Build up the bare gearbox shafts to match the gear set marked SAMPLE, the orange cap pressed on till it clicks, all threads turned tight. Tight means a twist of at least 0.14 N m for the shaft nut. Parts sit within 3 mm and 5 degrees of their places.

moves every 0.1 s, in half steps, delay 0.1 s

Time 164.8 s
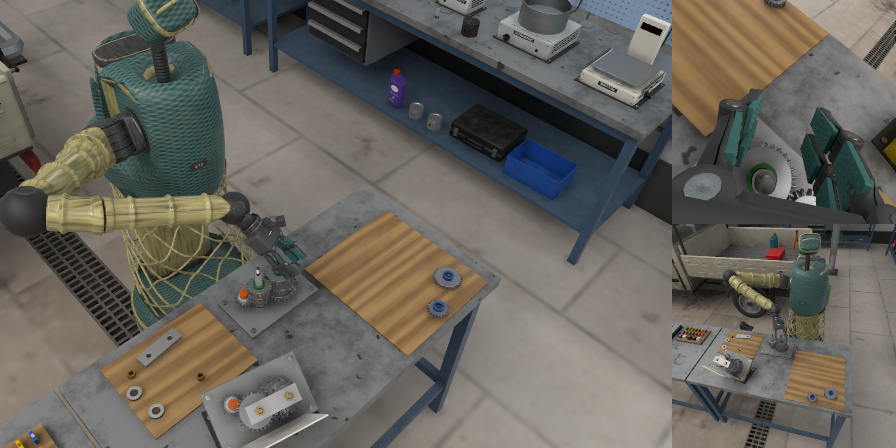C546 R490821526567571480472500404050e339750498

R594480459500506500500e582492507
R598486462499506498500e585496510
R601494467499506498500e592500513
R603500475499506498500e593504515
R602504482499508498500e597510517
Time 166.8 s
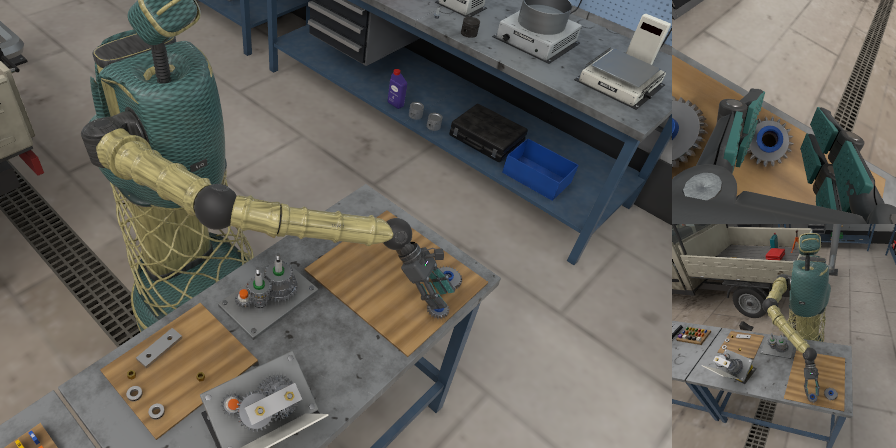C546 R594842517561572466451500413050e439776533

R504518500
hold
R500500500
hold
R500502500
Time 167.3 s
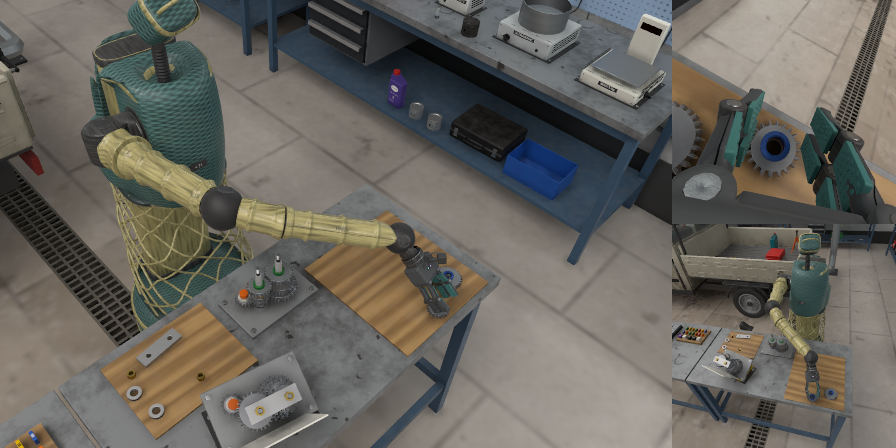C546 R595845517561571465451500413050e442780536

R500508500
R501514502
R499518503
R498516501
hold
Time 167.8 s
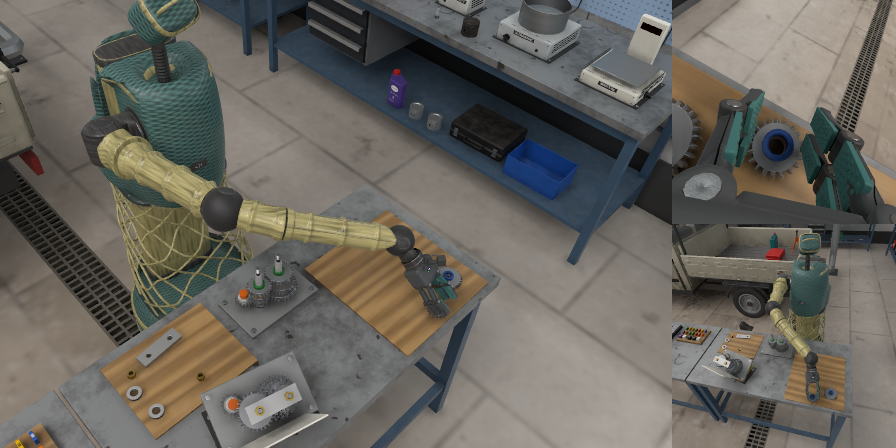C546 R595848518561571465450500413050e442781536

hold
R500498500500500500470
hold
R500500500
hold
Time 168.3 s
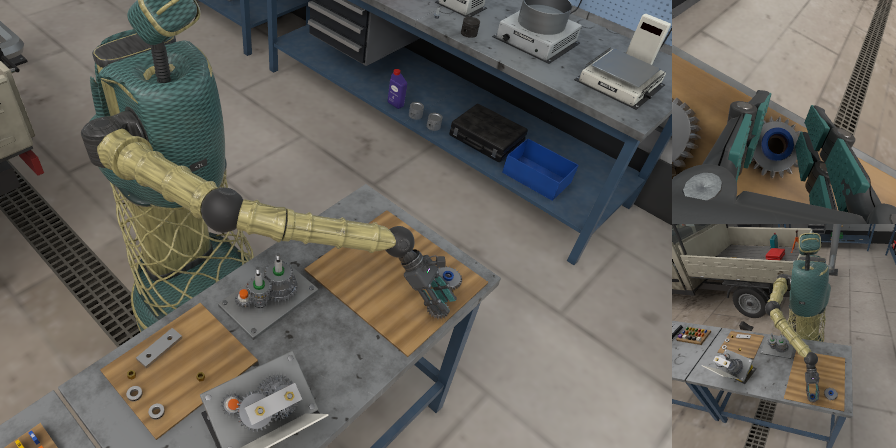C546 R595849517561571465450500413031e442782536

hold
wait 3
R496486500
R488472502
R462454505499502498500e465454469
R436448508500504500500e446438457
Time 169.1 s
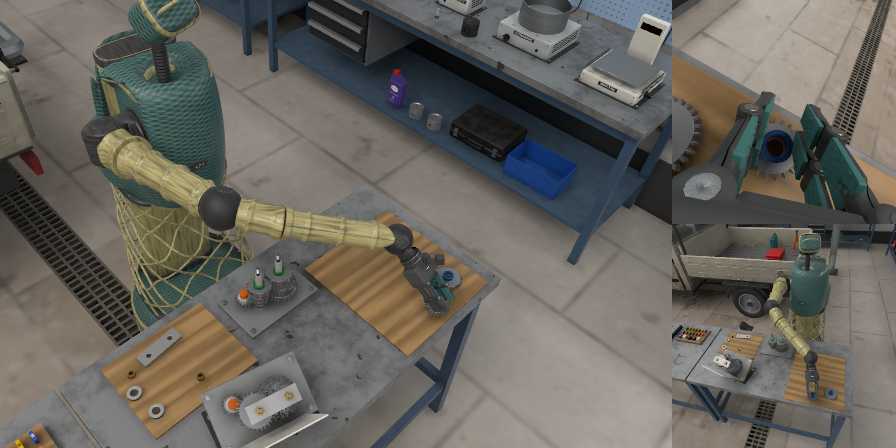C546 R593845518561571465450500413030e441779535

R415446508500508500500e434428452
R407454511501510502500e432430456
R404460512501508502500e428434458
R401462512501508502500e427440460
R400462510501510502500e428446465
